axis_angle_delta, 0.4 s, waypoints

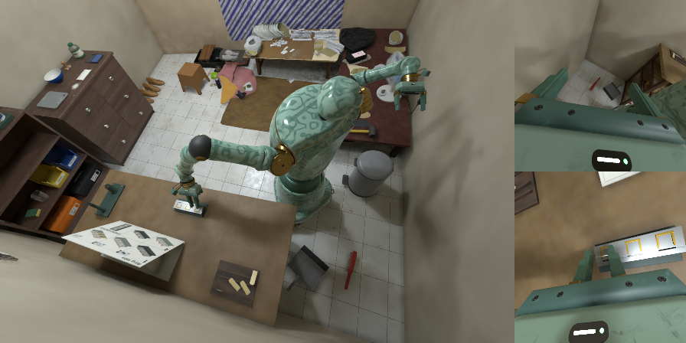R -86 -647 85, 44 -34 -83, -77 -62 -16, 27. L 249 450 221, 69 -58 -44, -59 -80 14, 110. Base. Camera 513 -500 1141, -45 18 -87, 59 79 -14

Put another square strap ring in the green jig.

right position: -0.7 0.0 -1.7; rotation: -0.13 0.89 -0.43 0.4; gripper: 2.1
left position: 0.1 0.0 0.0; rotation: -0.27 -0.95 0.15 0.1
base: 0.0 0.0 0.0
